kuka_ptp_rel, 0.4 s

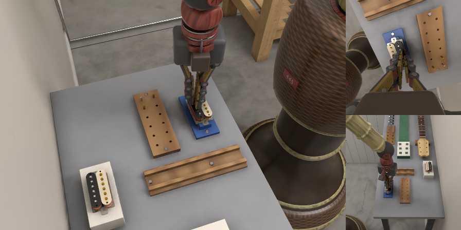R joints -5 10 36 102 -1 32 -64, 517 39 63, 0 -1 -100, 94 -35 0, 3. Torso joints 250. Camera 751 464 644, -24 -55 -80, -92 40 0

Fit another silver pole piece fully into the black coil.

PTP_REL {A1 0.14, A2 -0.24, A3 -0.06, A4 0.15, A5 0.30, A6 0.03, A7 -0.63}
GRIP(18.4)
